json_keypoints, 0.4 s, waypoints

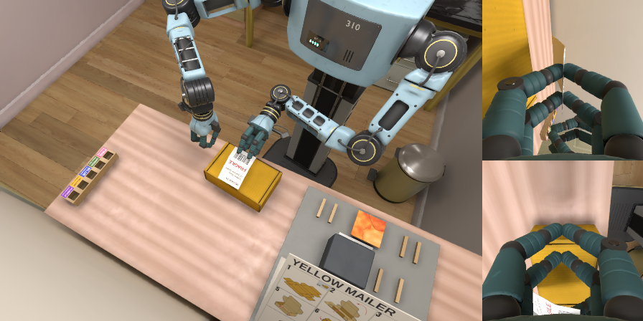R 457 -195 141, 3 0 -100, -100 -6 -3, 0, tips 19 -7 131, 19 6 130, -19 5 130, -19 -8 130. L 427 -60 156, 97 9 -23, 23 2 97, 0, tips 19 6 128, 19 -4 128, -19 -5 128, -19 5 129. Base. Camera 776 195 911, -38 -29 -88, -61 79 0
{"right": {"points": [452.9, -194.9, 260.8, 466.7, -194.1, 141.1, 446.7, -195.3, 140.5], "thumb": [18.8, -6.8, 130.5], "index": [18.6, 6.3, 130.1], "middle": [-18.6, 5.0, 130.2], "ring": [-18.6, -8.1, 130.1]}, "left": {"points": [311.0, -70.7, 183.3, 429.7, -60.1, 165.8, 425.2, -60.5, 146.3], "thumb": [18.9, 5.9, 128.2], "index": [18.6, -4.2, 128.0], "middle": [-18.6, -4.6, 128.3], "ring": [-18.6, 5.5, 128.6]}, "base": [0.0, 0.0, 0.000]}

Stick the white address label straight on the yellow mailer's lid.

{"right": {"points": [453.1, -194.2, 260.8, 466.8, -193.5, 141.2, 446.9, -194.7, 140.5], "thumb": [18.8, -4.3, 129.4], "index": [18.6, 3.0, 128.5], "middle": [-18.6, 1.8, 128.7], "ring": [-18.6, -4.8, 128.7]}, "left": {"points": [312.0, -75.6, 182.9, 430.7, -66.2, 165.2, 426.2, -66.5, 145.7], "thumb": [18.9, -12.2, 117.1], "index": [18.6, 24.2, 106.2], "middle": [-18.6, 24.1, 106.4], "ring": [-18.6, -25.0, 105.8]}, "base": [0.0, -0.1, 0.000]}
